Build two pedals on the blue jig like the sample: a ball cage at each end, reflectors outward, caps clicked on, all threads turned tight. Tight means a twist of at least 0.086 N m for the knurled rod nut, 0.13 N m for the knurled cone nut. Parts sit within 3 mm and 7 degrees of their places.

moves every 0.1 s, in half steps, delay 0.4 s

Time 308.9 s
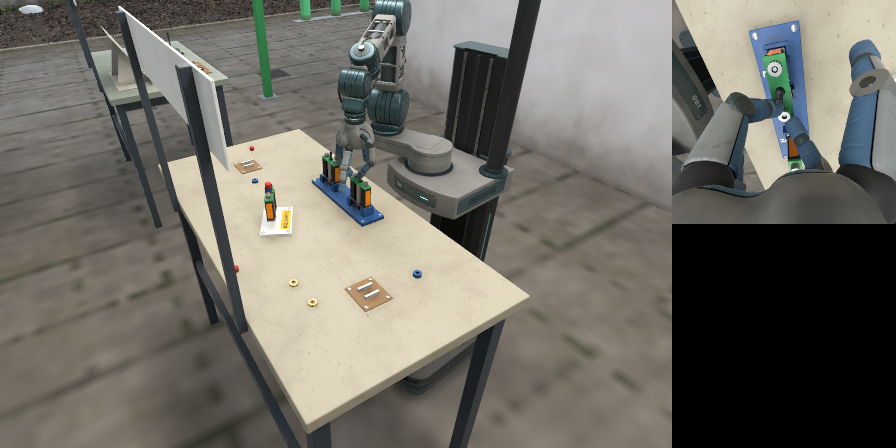C536 R508653526500600500406500535012t500485657i599500655m500516657r401500655e536559586

R500500500500396500500i518500489m500501500r482500489
R499500499500394500500i517500489r483500489
R490504498500390500500i513500490r484500489
R499500499500394500500r491500493
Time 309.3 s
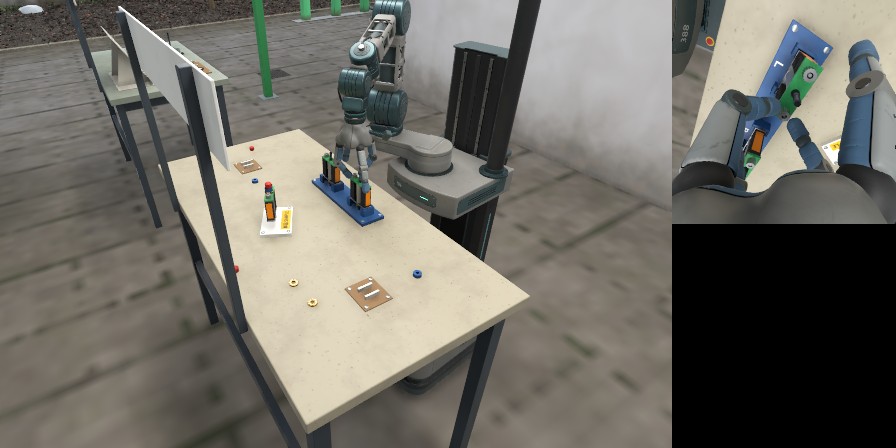C536 R508652526500600500407500463018t500481657i599500656m500519657r401500656e535559586

R504498501500402500500i506500495r491500493
R500500500500438500500i505500495r493500494
R500502500500476500500
hold
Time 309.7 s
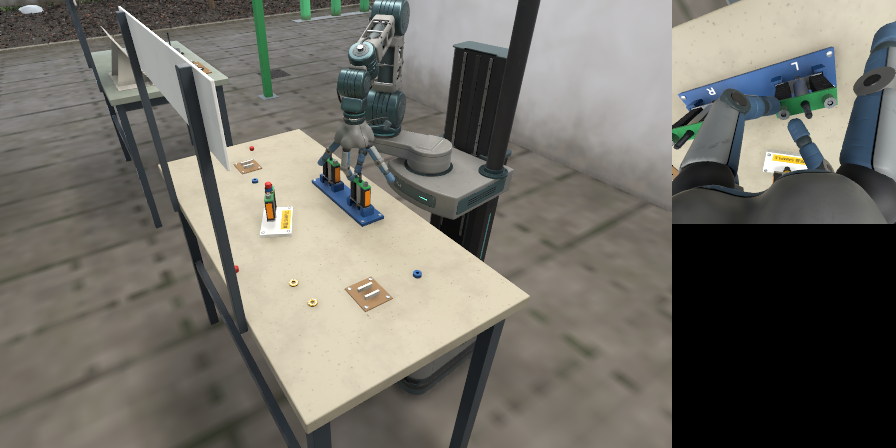C536 R507652526500600500469500405021t500480657i618500643m500520657r383500644e535559586

R500500500
Rt500504500i501500499m500496500r499500499
R500498500500502500500
R501500501t500504500m500496500
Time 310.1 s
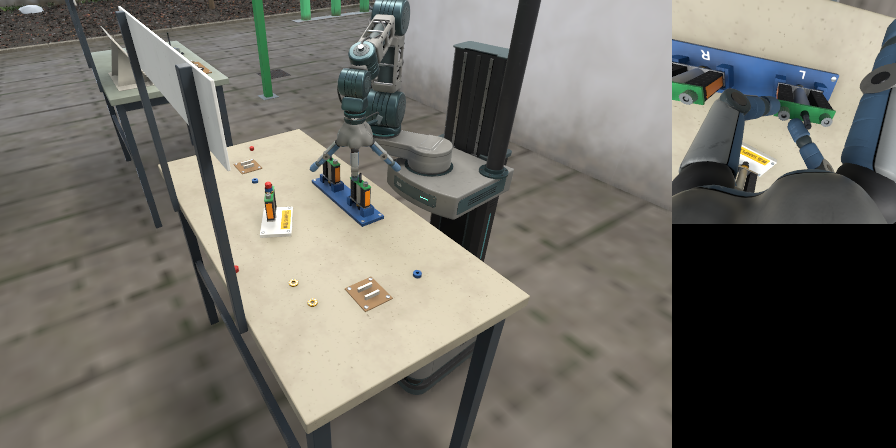C536 R508653526500600500497500400021t500480657i623500639m500520657r377500639e535559587

R501500501500502500500t500505500m500496500
R501500501500510500500m500496500
R500500500500544500500t500501500m500499500
R500500500500582500500t500502498i498500502m500494497r501500501
R501500499500600500500t500505496i495500505m500490494r504500504
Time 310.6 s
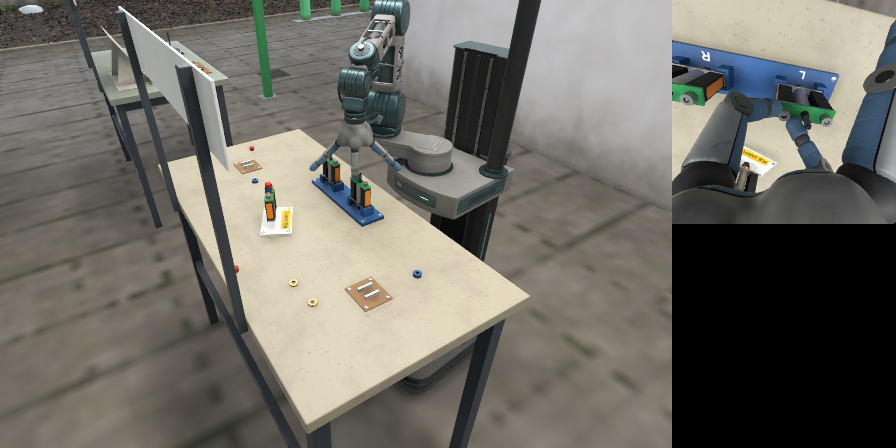C536 R508653526500600500496500400013t500484657i624500638m500516657r376500638e535559587

R500500500500604500500t500508496i493500506m500487493r507500506
R500500500500604500500i493500506m500489494r507500506
R500500500500604500500i493500505r507500506
R500498500500604500500i493500505m500489494r507500505
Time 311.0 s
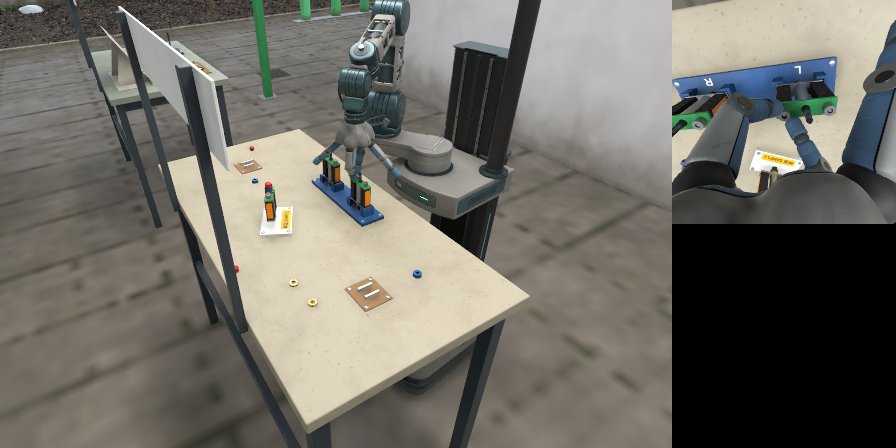C536 R508652526500600500456500410011t500485657i623500639m500515658r376500639e535559587

R500498500500604500500i493500505r507500505
R500500500500604500500i493500505r506500504
R500500500500596500500t500507496i493500505r507500505e507498496
R500498500500560500500i493500504r507500504
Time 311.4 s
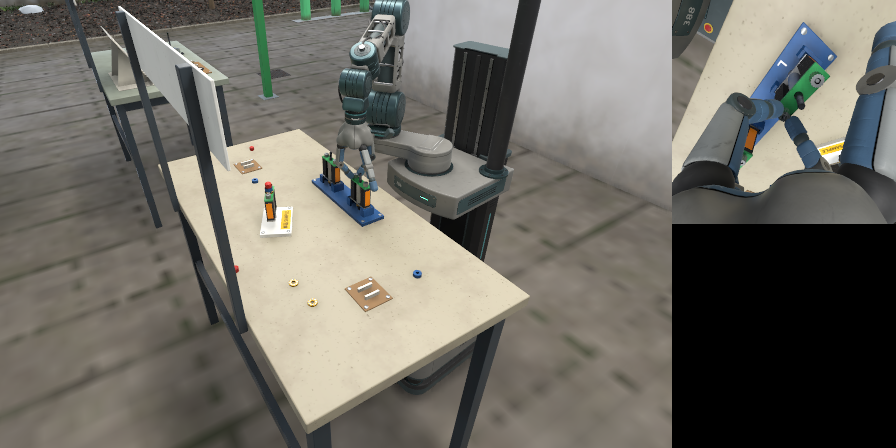C536 R508653526500600500406500467009t500486657i615500646m500515657r384500645e535559587

R501498501499522499500
Ri498500501r501500500
Ri496500502r503500501
Rt500506497m500490495r504500502
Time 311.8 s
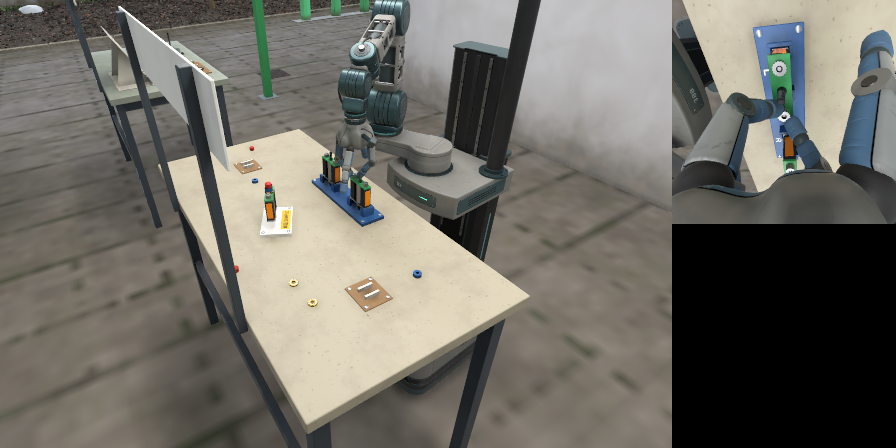C536 R508653526500600501407500537009t500486657i607500651m500515657r392500651e535559586

Rt500503499i498500501m500495498r502500501
R500500500500498500500t500499500i502500499m500501500r499500500
R500500500499468501500t500497500m500503500
R500500500499426501500t500497500m500504500r498500499
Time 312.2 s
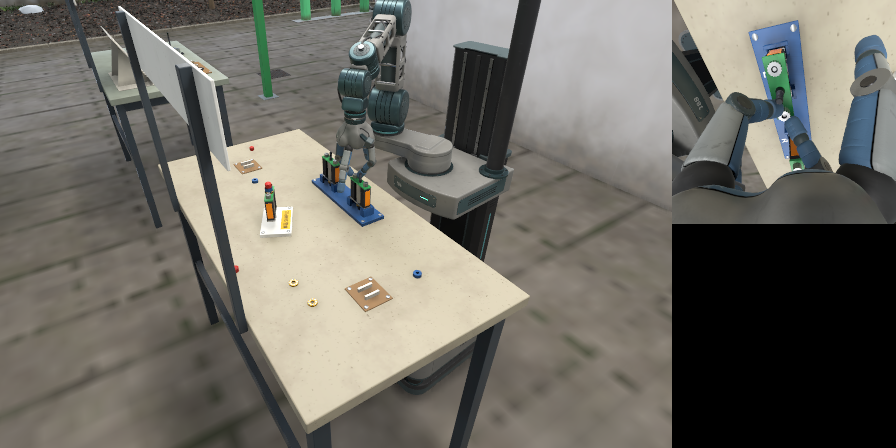C536 R508652526501600500409501541009t500486657i603500653m500515657r396500653e536559586

R500500500501402501500
R500500500501396501500t500498500i502500499r498500499
R500500500500396500500t500498500i511500493r490500493
R500500500500396500500i513500491r487500491
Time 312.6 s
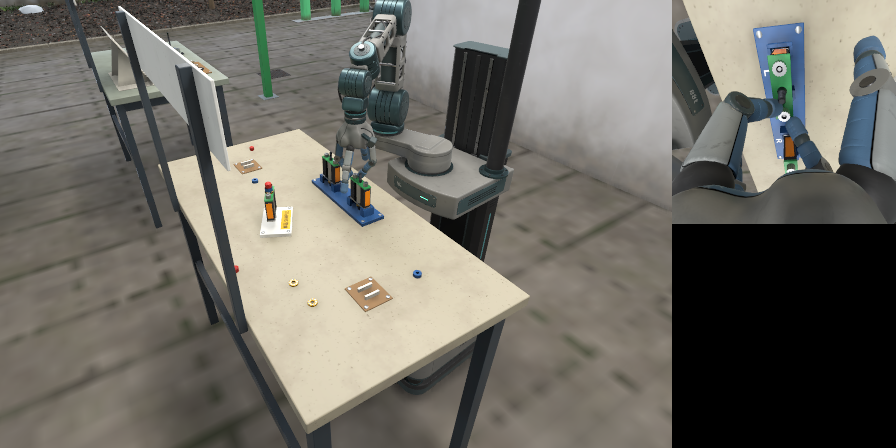C536 R508652526500600499403500525014t500484657i603500653m500517657r396500653e536559586

R500500500500396500500i515500489m500501500r487500491
R500500500501396501500t500499500i511500491r489500491
R500500500501396501500i508500493r492500494
R500500500500398500500
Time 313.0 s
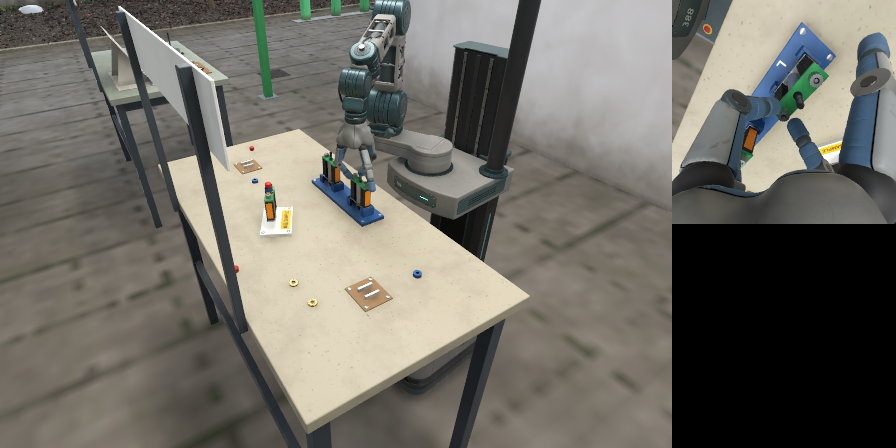C536 R508652526500600499413500450019t500481657i609500650m500519657r391500650e535559587

R500500500500428500500r497500497
R500500500500468500500i502500499
hold
hold
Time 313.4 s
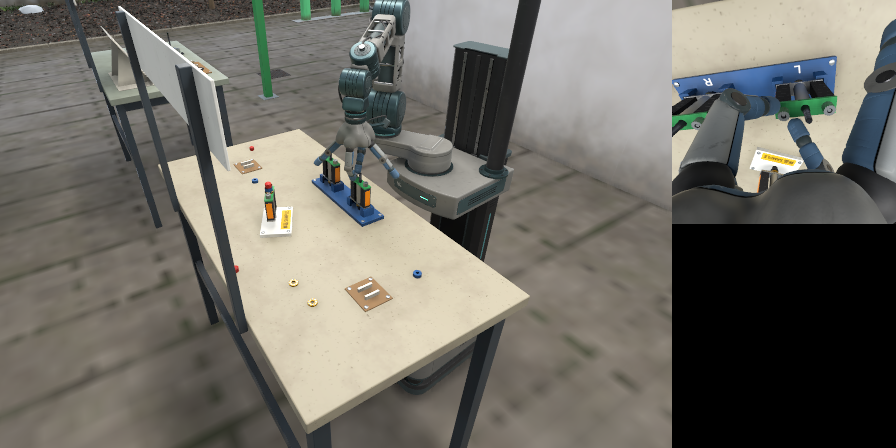C536 R508653526500600500473499404021t500480657i622500640m500520657r378500640e535559587

Rt500501500m500498500
R500498500501502501500t500504500m500495500
hold
R500500500500510500500t500504500m500495500
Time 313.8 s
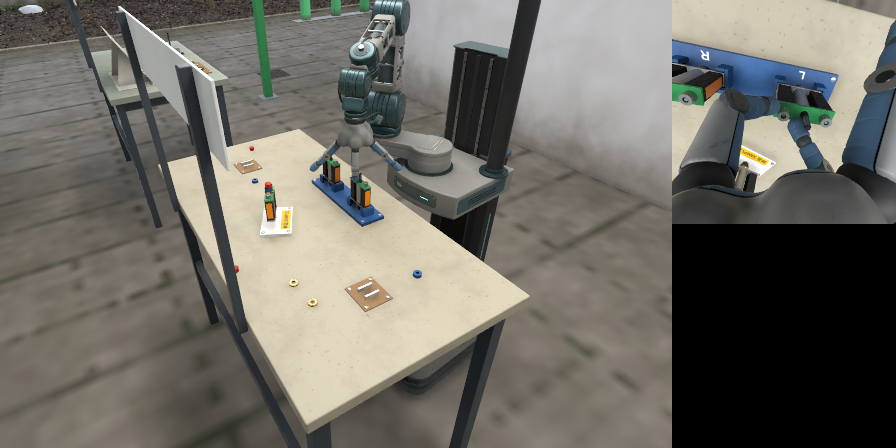C536 R508653526500600499497499400021t500480657i624500638m500520657r376500638e535559587

R500500500500546500500t500504500m500495500
R500500500500582500500t500499500m500498500
R500500500500600500500t500502499m500495497
R500502500499604499500t500505497i497500503m500491495r503500503
R499500501499604499500t500508496i493500506m500487493r507500506
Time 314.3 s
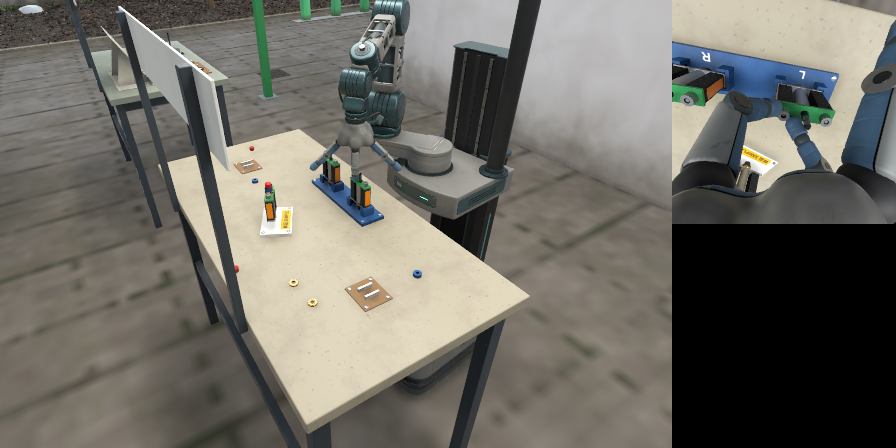C536 R508652526500600500494500400013t500484657i624500638m500516657r376500638e535559587

R500500503500604500500i493500506m500488494r507500506
R500500500500604500500i493500506r507500506
R500500500500604500500i493500505m500488494r507500505
R500500500500604500500i493500505r507500505
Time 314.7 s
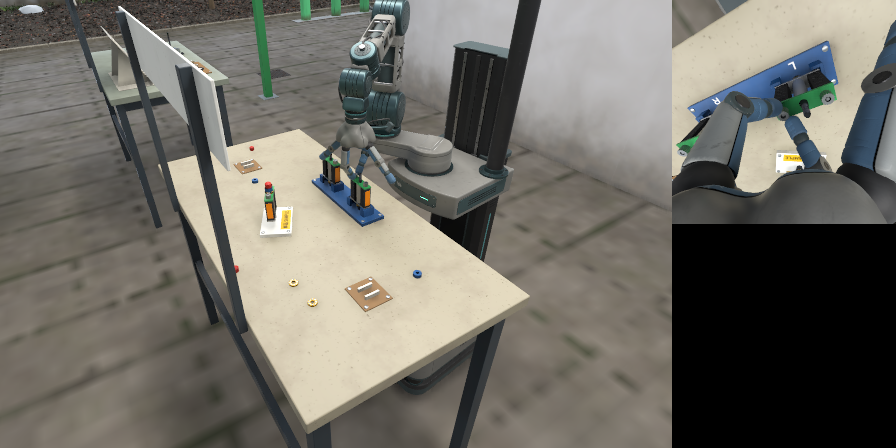C536 R508652526500600500432500427011t500485657i624500638m500515657r376500639e535559587

R501500501500596500500i493500505r507500505e509498497
R501500501500560500500i493500505r507500505
R501500501499522499500i493500505r507500505
R499500499i495500503r504500502
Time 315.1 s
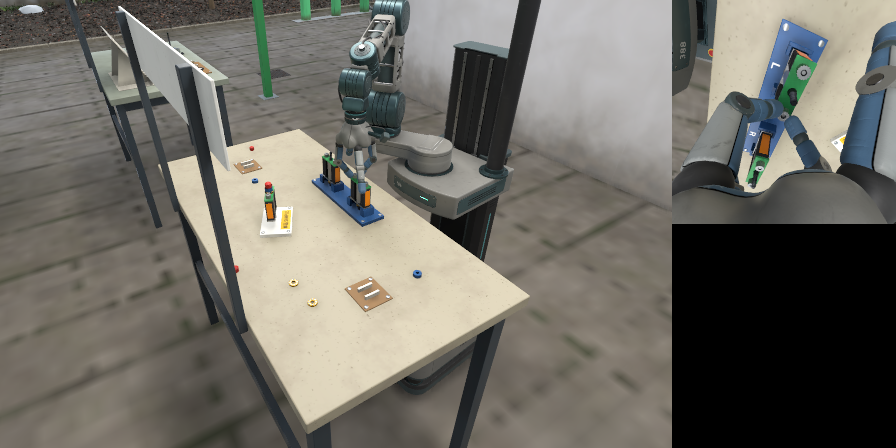C536 R508652526500600500400500496009t500485656i616500645m500514657r385500646e535559587

Ri499500500r500500499
Rt500505498i502500499m500491496
Rt500502499i502500499m500497498r499500499
R500500500500492500500t500499500m500501500r500500501
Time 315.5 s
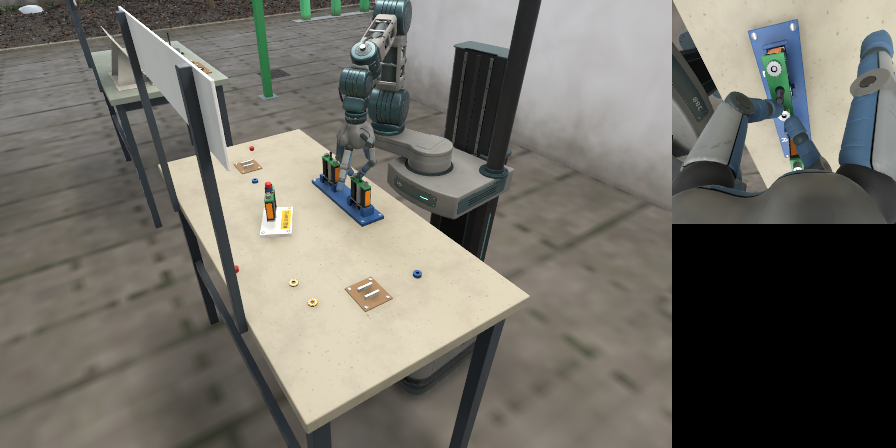C536 R508653526500600500409500541009t500485656i607500652m500514657r394500652e536559586

R500500500500456500500t500497500i499500501m500503500
R500500500500416500500t500496500m500503500
R501500499500398500500
R500500500500396500500t500499500
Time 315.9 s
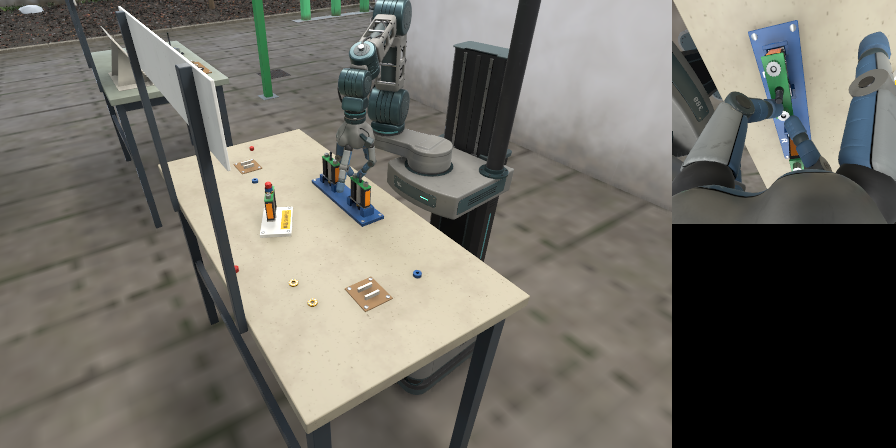C536 R508652526500600500409500541010t500485657i607500651m500514657r393500651e536559586

R500500500500396500500i507500495m500502500r493500495
R500500500500396500500t500500501i510500493m500502500
R500500500500396500500t500499501i509500494m500502500r486500490
R500500500500396500500i506500495r490500492
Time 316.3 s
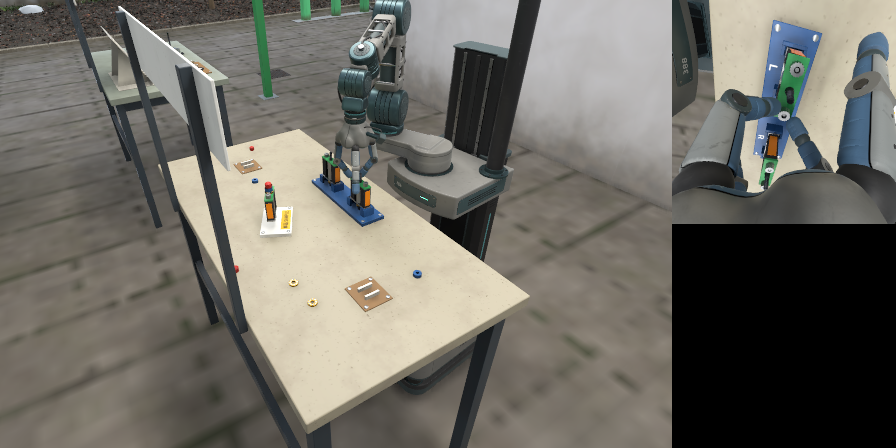C536 R508652526500600500402500481017t500481657i606500652m500517657r394500652e535559586

R500500500500396500500i506500495r491500492
R500500500499402501500i506500495r494500495
R500500500499440501500i506500495r496500496
R500500500501478501500i505500495
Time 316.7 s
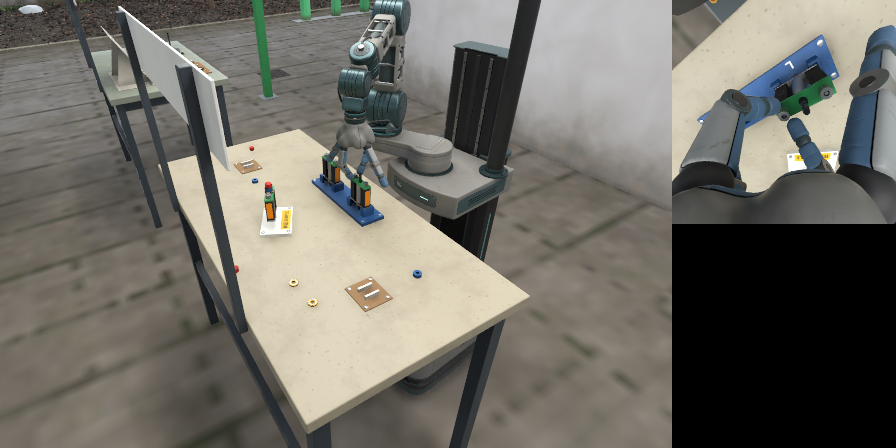C536 R508652526501600500443500418019t500481658i615500646m500519657r384500646e535559587

hold
hold
R500500500500502500500t500505500m500495500
Ri501500499
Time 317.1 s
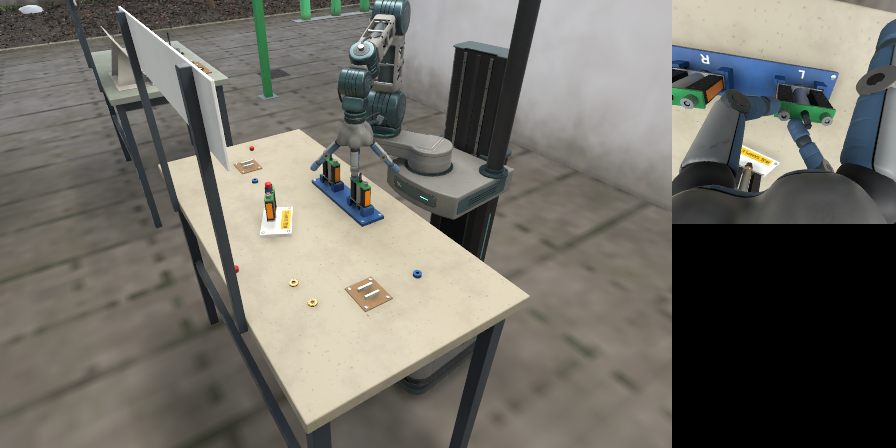C536 R508652526500600499495499400020t500481658i620500642m500520657r377500639e535559587

R500500500500502500500t500506500m500495500
R500500500500510500500t500506500m500495500
R500500500500544500500t500502499m500498499
R500500500500582500500t500504497i499500501m500493496r501500501
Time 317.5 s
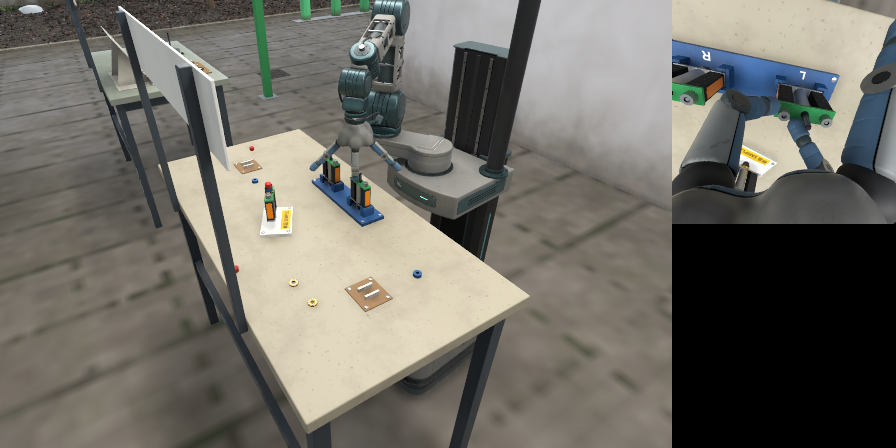C536 R508652526500600500497500400019t500481658i623500639m500519657r376500638e535559587

R500500500500600500500t500507495i495500504m500488493r505500504
R500500500500604500500i493500506m500487493r507500506
R500500500500604500500t500508496i493500506r507500506
R500498500500604500500i493500505r507500505
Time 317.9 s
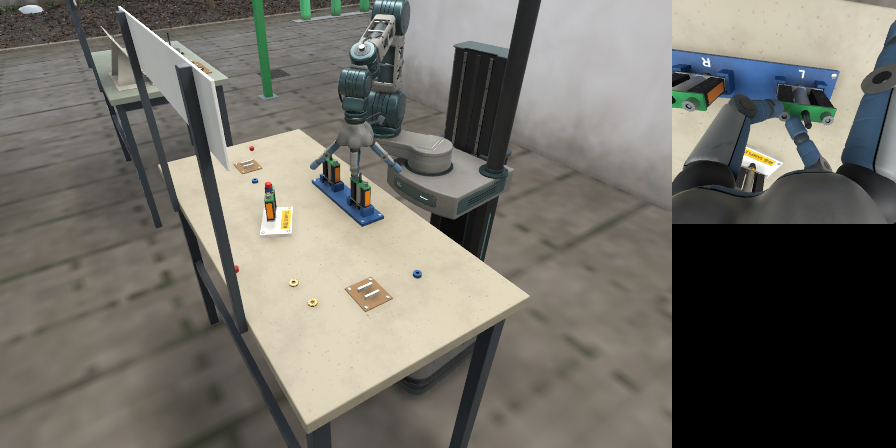C536 R508652526500600500482500402011t500486659i624500638m500516658r376500638e535559587

R500498500500604500500i493500505r507500505
R500498500500604500500i493500505r507500505
R500500500500604500500i493500505r507500505
R500500500499598501500i493500505r507500505e508500500
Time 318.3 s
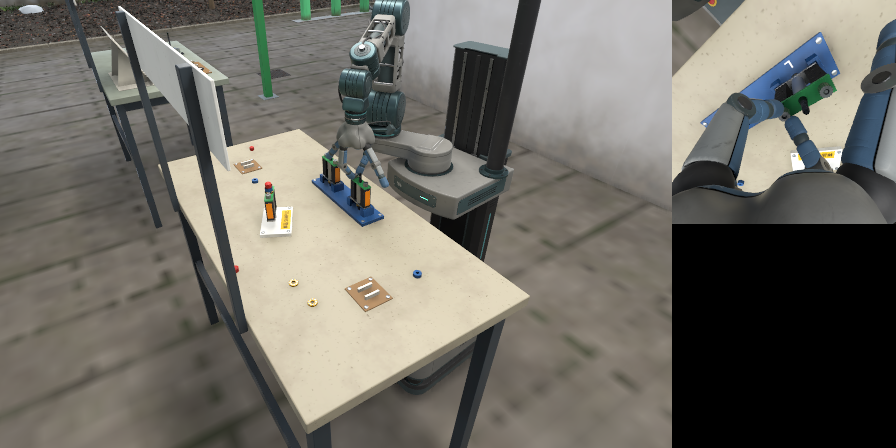C536 R508653526500600500419500441009t500486657i618500643m500515657r382500643e535559587

R500498500499562501500i493500504r507500504
hold
R499500499499502499500
Ri496500502r504500502
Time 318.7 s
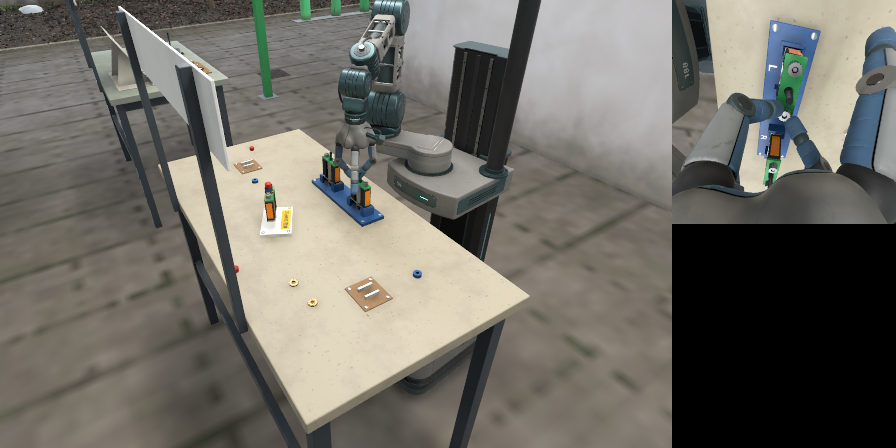C536 R508653526500600501401500515009t500486657i610500649m500515657r390500649e535559586

Ri495500503r505500502
Rt500506497i496500502m500490495r504500502
Rt500502499i501500500m500496498r499500500
R500498500500494500500t500499500i503500498m500501500r496500498
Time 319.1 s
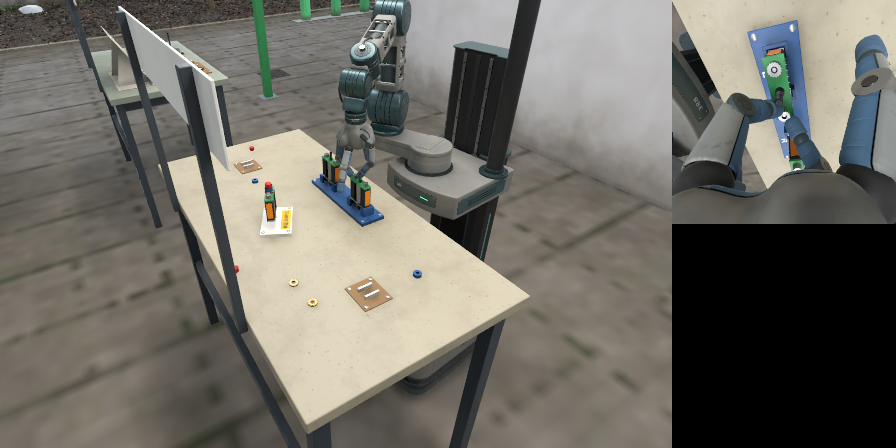C536 R508653526500600500409500541009t500486657i604500653m500515657r397500653e536559586

R500498500500460500500t500497500m500503500
R500500500500420500500t500496500m500504500
R500500500500400500500
R500500500500396500500i503500498r497500499
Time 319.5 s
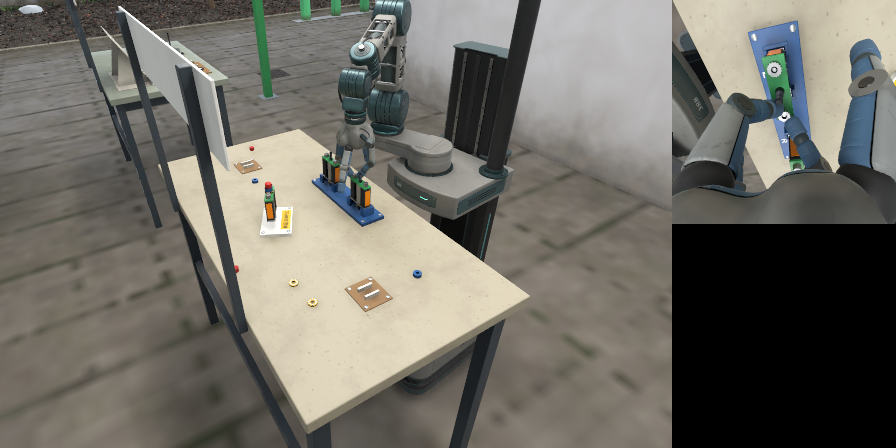C536 R508653526500600500409500541010t500486657i601500655m500515657r399500655e536559586

R500500500500396500500t500498500i511500493r489500493
R500500500501396501500i516500489r486500490
R500500500501396501500i516500489r489500492
R500500500500396500500i511500492r489500491
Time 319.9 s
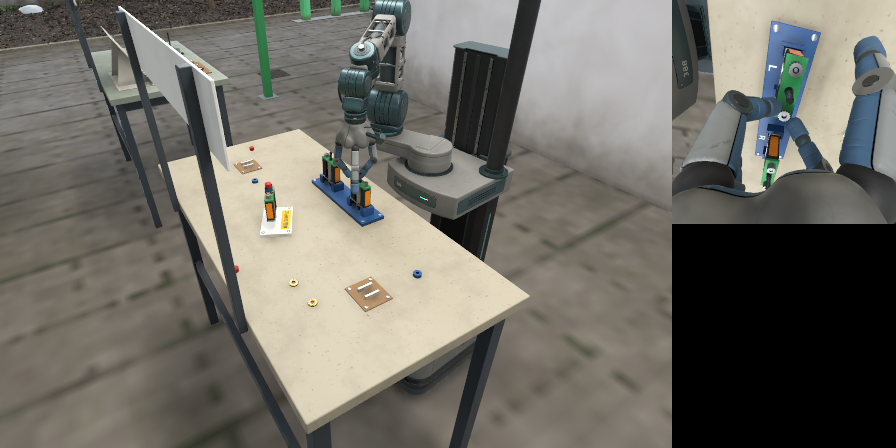C536 R508652526500600500400500493017t500482657i603500653m500519657r397500653e535559587

R500500500500396500500i507500495r492500494
R500500500500400500500m500501500r494500495
R500500500500434500500i502500498
hold
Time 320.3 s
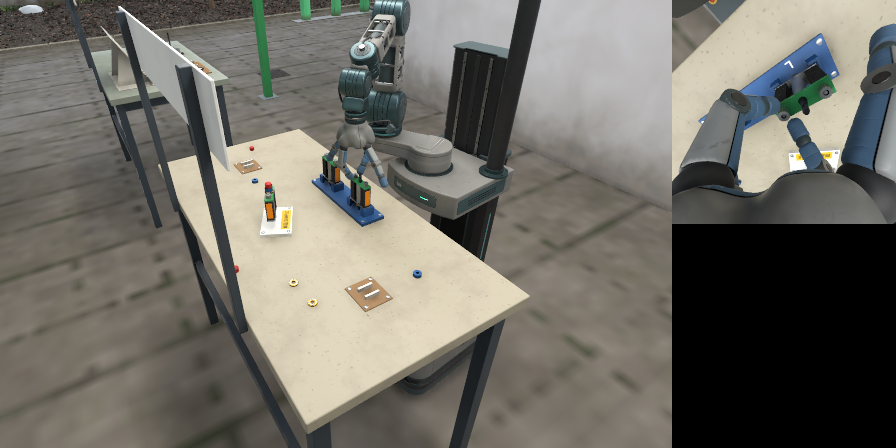C536 R508652526500600500434500425020t500480657i616500644m500519657r385500645e535559587

Ri501500499
hold
hold
R500500500500500500500
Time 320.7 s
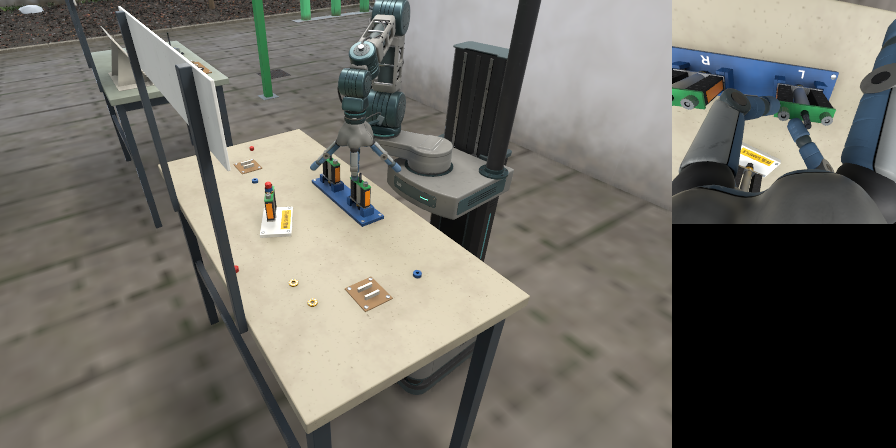C536 R508652526500600500495500400021t500480657i623500639m500520657r377500639e535559587

Rt500505500m500495500
hold
Rt500505500m500495500
R499500499500502500500t500505500m500495500
R499500499500522500500t500501500m500495500
R500500500500560500500t500503499m500496498
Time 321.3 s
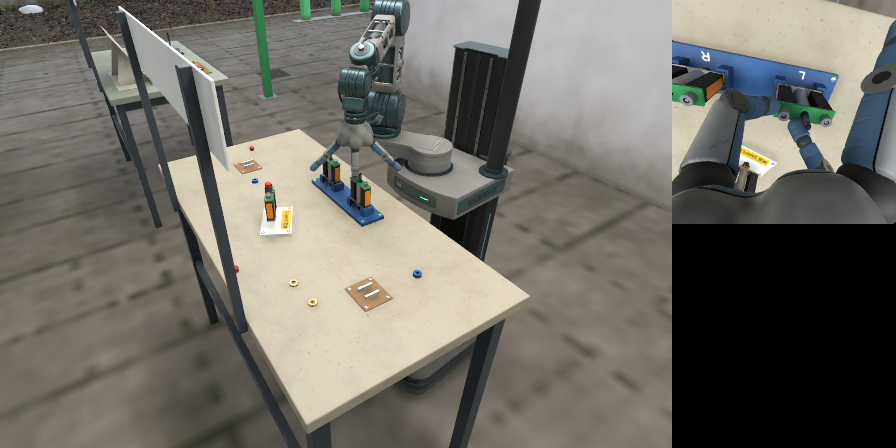C536 R508652526500600500496500400020t500481657i624500638m500520657r376500638e535559587

R500500500500592500500t500505497i497500502m500491495r502500502
R500500500500602500500t500509495i493500506m500488492r507500506
R500500500500604500500m500488493r507500506
R500500500500604500500t500509496i493500505m500487494r507500506
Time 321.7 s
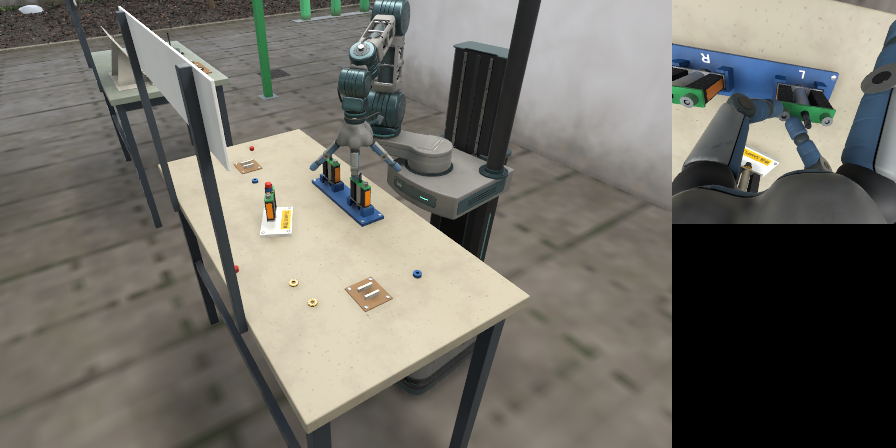C536 R508652526500600500490500401011t500485658i624500638m500515658r376500638e535559587

R500500500500604500500t500508496i493500505m500487494r507500505
R500498500500604500500i493500505r507500505
R500498500500604500500i493500505m500487493r507500505
R500500500500604500500i493500505r507500505e507498496
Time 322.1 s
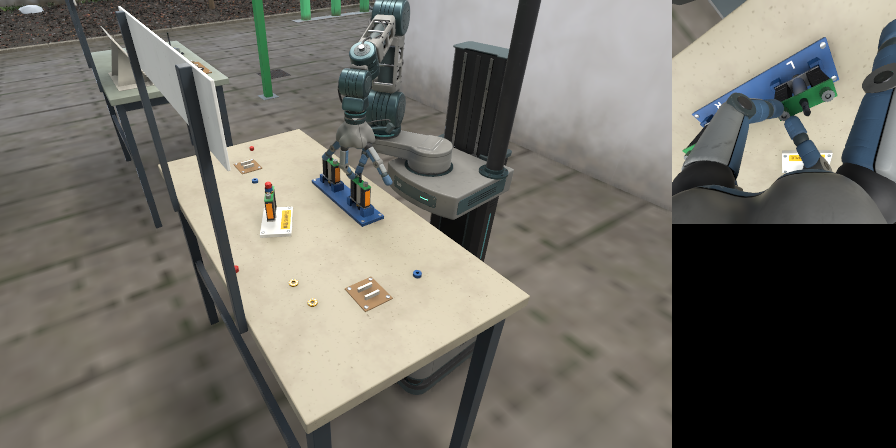C536 R508653526500600500427500432009t500486657i619500643m500515657r381500643e535559587

R500500500500584500500i493500504r507500505
R501500501499544499500i493500504r504500503
Ri493500504r501500500
Ri493500503r497500498
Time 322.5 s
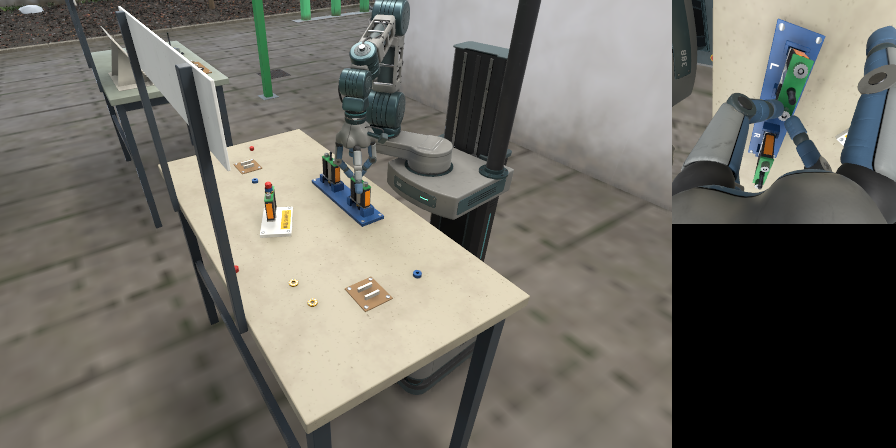C536 R508652526500600500400500503009t500486657i611500648m500514658r389500648e535559587

hold
Rt500504498i499500500m500493497r499500499
Rt500501500i504500499m500499500r502500501
R500498500500480500500t500498500i504500498m500502500
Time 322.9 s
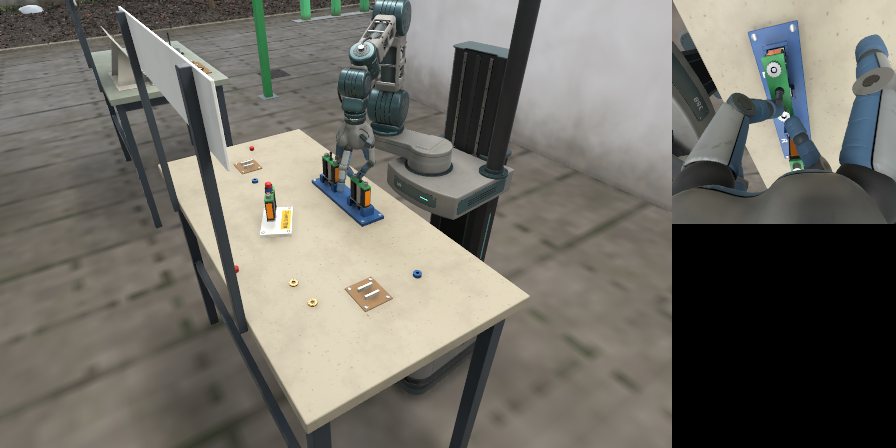C536 R508653526500600500409500541009t500486657i603500653m500514657r394500652e536559586

R500500500500438500500t500496500m500504500
R500500500500408500500t500496499m500504499r501500501
R500500500500398500500
R500500500500396500500t500498500i508500495r493500496
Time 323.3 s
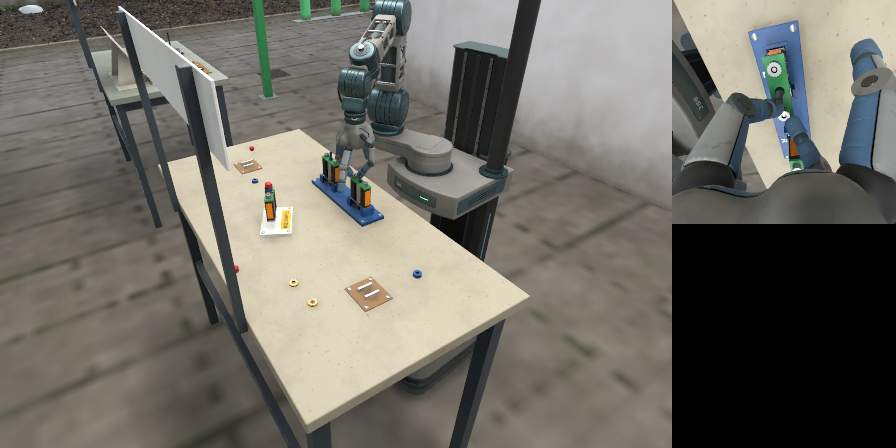C536 R508652526500600500408500539011t500485658i601500654m500515658r393500652e536559586

R500500500500396500500i515500491r488500491
R500500500500396500500i516500490r489500492
R500500500500396500500i514500490r494500495
R500500500500396500500i508500493r494500495
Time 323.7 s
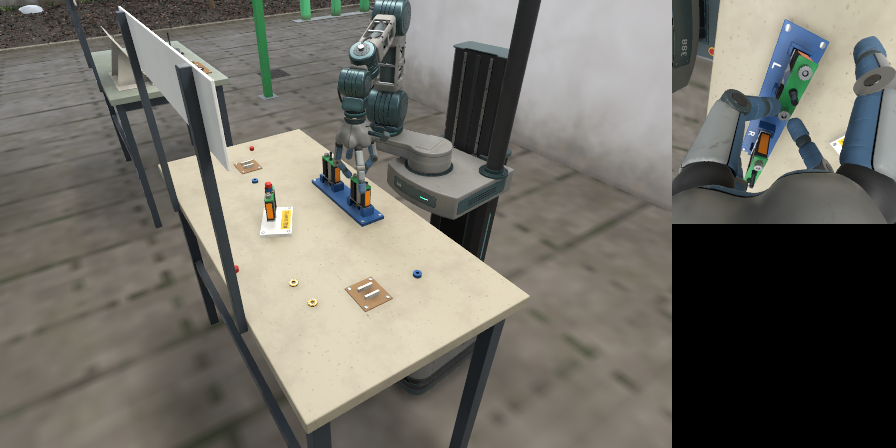C536 R508652526500600500403500474019t500481657i602500653m500519657r394500652e535559586

R500500500499396501500i506500495r493500494
R500500500499414501500r493500494
R500500500501456501500
hold
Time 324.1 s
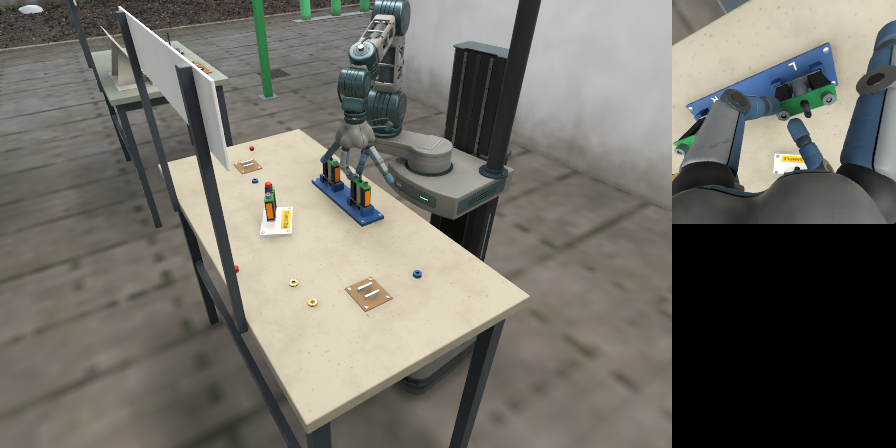C536 R508652526501600500450500414020t500481657i619500642m500520657r384500645e535559587

R500500500500500500500
hold
hold
Rt500504500m500495500
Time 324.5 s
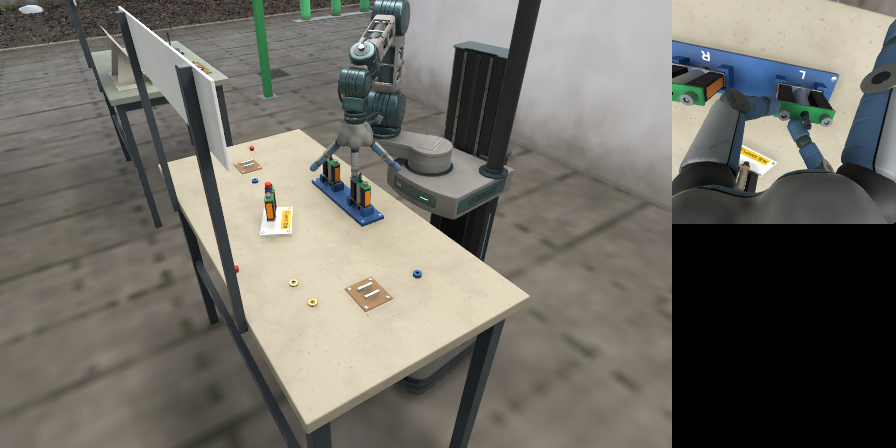C536 R508652526500600500497500400020t500481657i623500639m500520657r377500639e535559587

hold
R500500500500502500500t500504500
R500500500500510500500t500504500m500495500
R500500500500544500500t500501500m500499500
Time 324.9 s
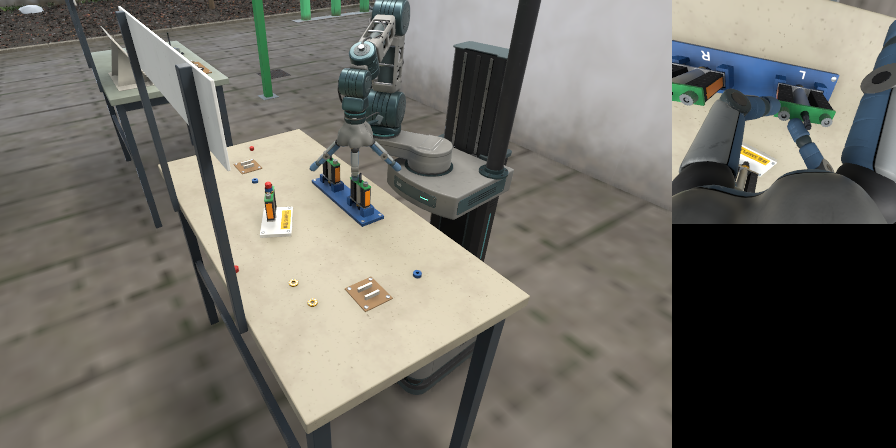C536 R508652526500600500496500400020t500481657i624500639m500520657r376500639e535559587

R500500500500582500500t500503498m500495497
R500500500500600500500t500506496i496500503m500490494r504500503
R500500500500604500500t500507496i493500506m500488493r507500506
R500500500500604500500
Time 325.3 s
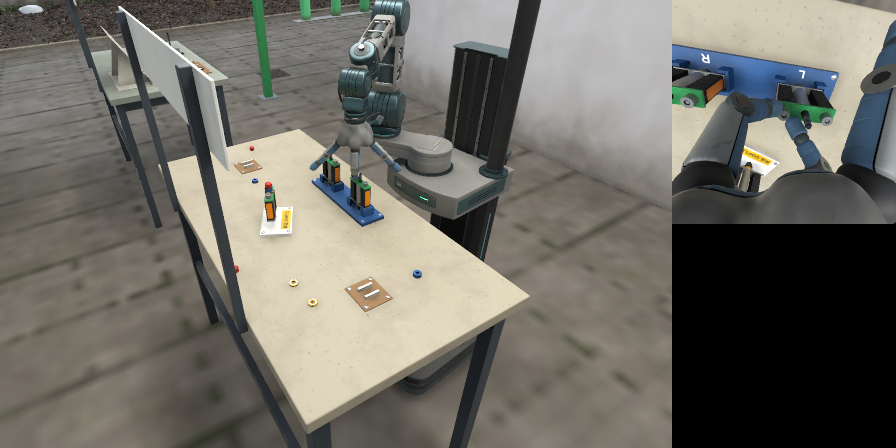C536 R508652526500600500489500401011t500485658i624500639m500515658r376500639e535559587

R500500500500604500500i493500505r507500505
R500498500499604499500i493500505r507500505
R500498500499604499500i493500505r507500505
R500500500500604500500i493500505r507500505
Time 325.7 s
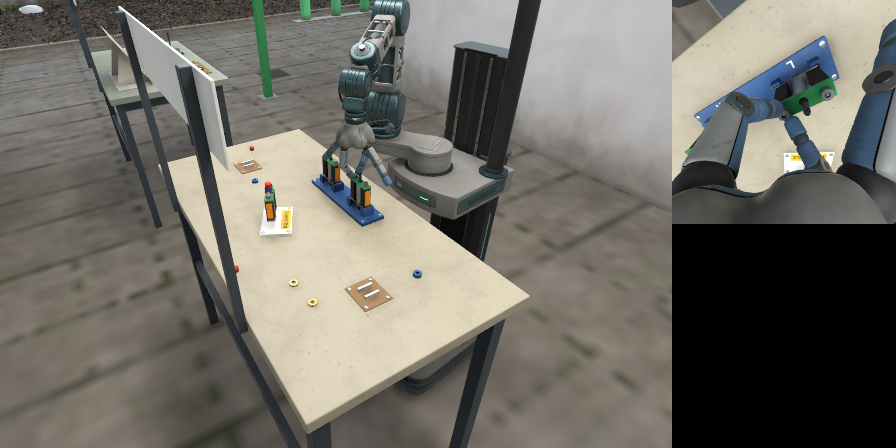C536 R508653526500600500425500434009t500486657i619500642m500514657r381500642e535559587

R500500500500596500500i493500505r507500505e506498494
R500500500500560500500i493500504r507500504
R501500501500522500500i493500504r507500504
hold
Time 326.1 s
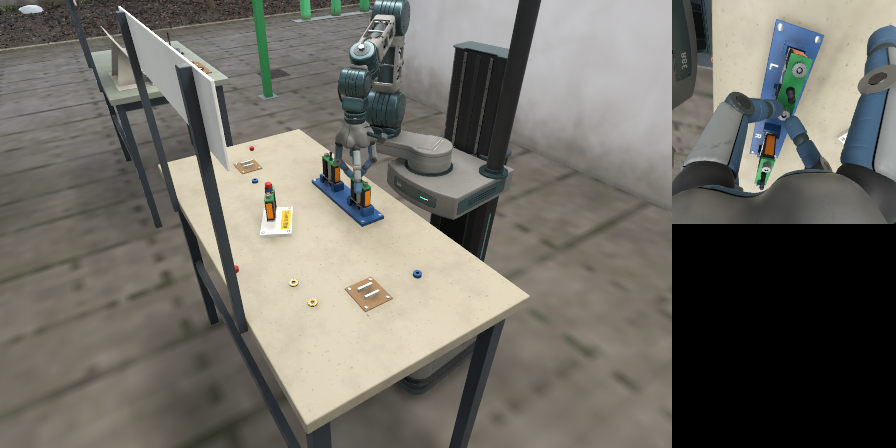C536 R508652526500600500400500505009t500486657i612500648m500514657r388500648e535559587

Ri495500503r505500503
Rt500505498i497500502m500492496r503500502
Rt500502499i500500499m500497499r500500499
R500500500500494500500t500499500i503500498m500501500r497500498
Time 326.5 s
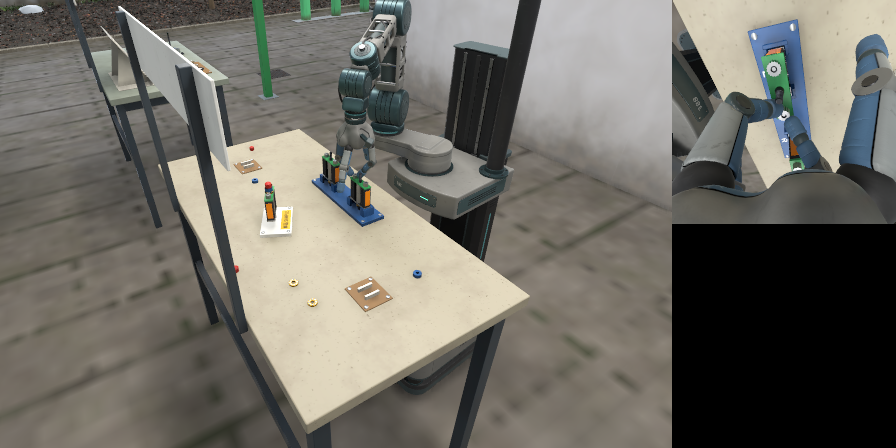C536 R507653526500600500409500541009t500486657i603500653m500514657r397500653e535559586

R500500500500460500500t500497500m500503500
R500500500500420500500t500497500i502500499r498500499
R500500500500400500500
R500500500500396500500i502500499m500502500r498500499
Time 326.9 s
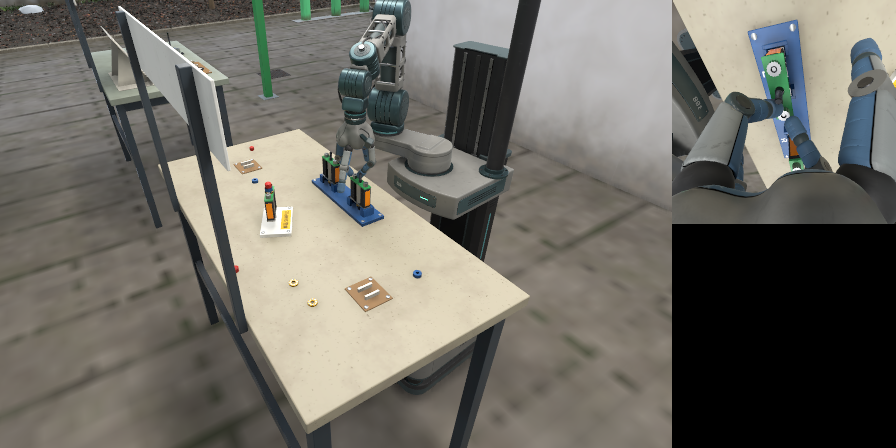C536 R508653526500600500409500540010t500485657i601500654m500515657r399500654e536559586

R500500500500396500500t500499500i511500493m500502500r489500493
R500500500500396500500t500499500i516500490r486500491
R500500500500396500500t500498501i516500489m500502501r486500490
R500500500500396500500i511500491r489500491
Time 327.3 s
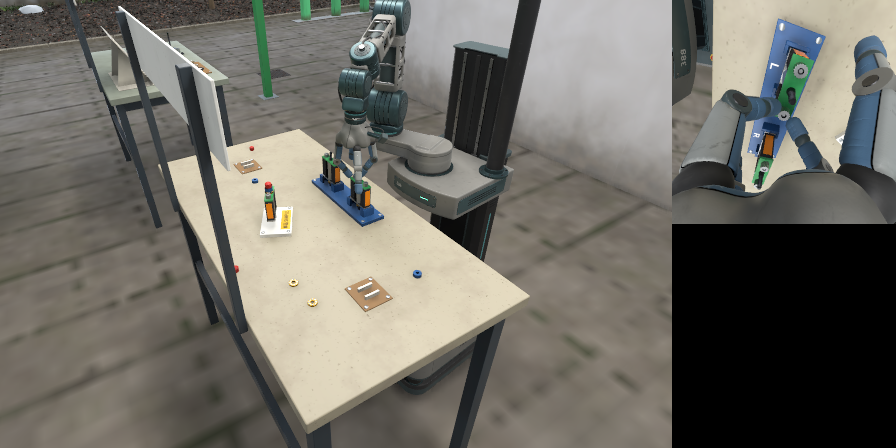C536 R508652526500600500404500474016t500482657i603500653m500517657r397500653e535559587

R500500500500396500500i507500494r492500493
R500500500501400501500
R500500500501434501500
Rr498500499
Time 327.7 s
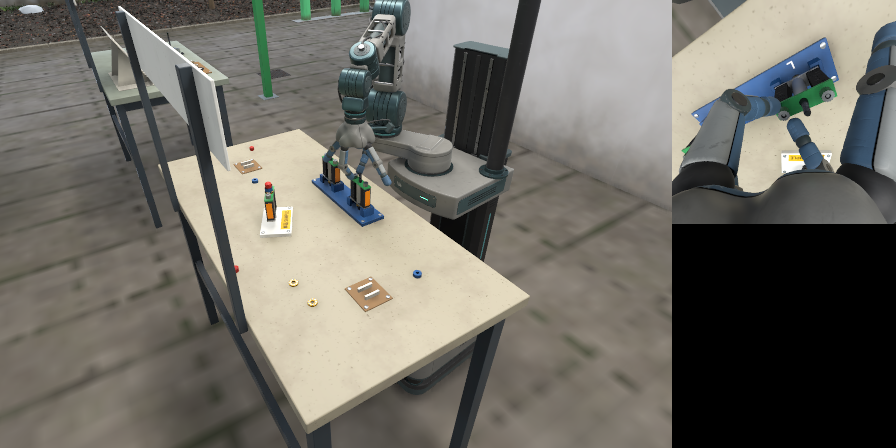C536 R508653526500600499450500413020t500480658i620500642m500519657r382500643e535559587

Ri501500499
hold
hold
R500500500500500500500
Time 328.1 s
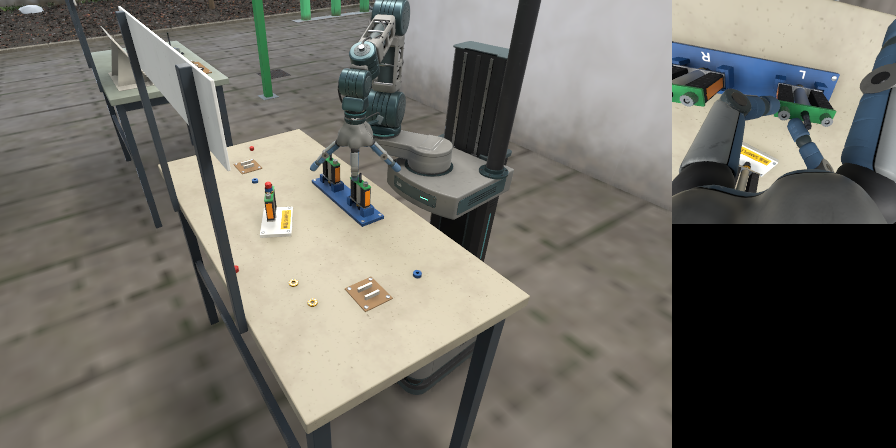C536 R508653526500600500496500400021t500480658i623500639m500520658r377500639e535559587

Rt500506500m500494500
R501500499
R501500499500502500500t500506500
Rt500504500m500494500
R500498500500520500500t500503498m500495498
R500500500500560500500t500506496i498500502m500491495r502500502
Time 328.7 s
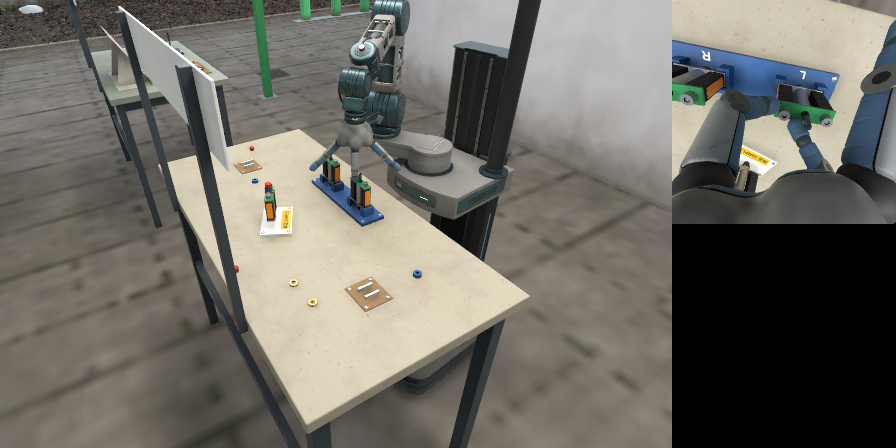C536 R508653526500600500496500400019t500481658i624500639m500519658r376500638e535559587

R499500499500592500500t500509495i494500505m500487492r506500506
R499500499500604500500i493500506r507500506
R500500500499604499500t500509496i493500506m500487493r508500506
R500500500499604499500i493500505r507500506
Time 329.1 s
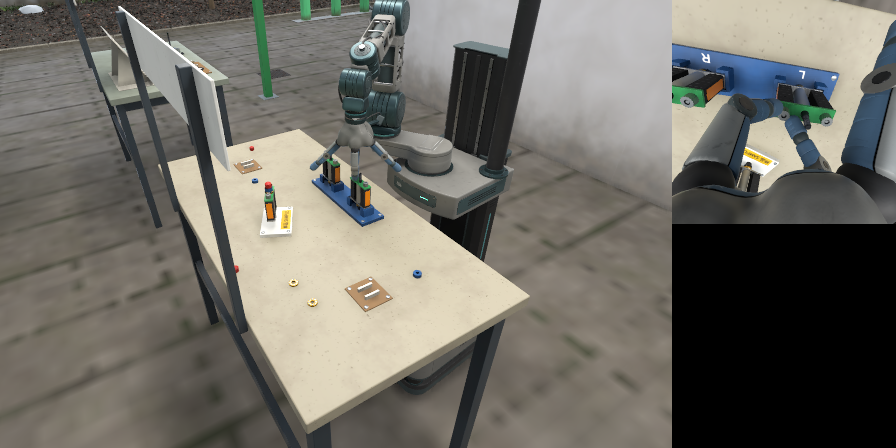C536 R508652526500600500490500400011t500485659i624500639m500515659r376500638e535559587

R500498500500604500500i493500505r507500505
R500498500500604500500i493500505r507500505
R500500500500604500500i493500505r507500504
R500500500500604500500i493500505r506500504
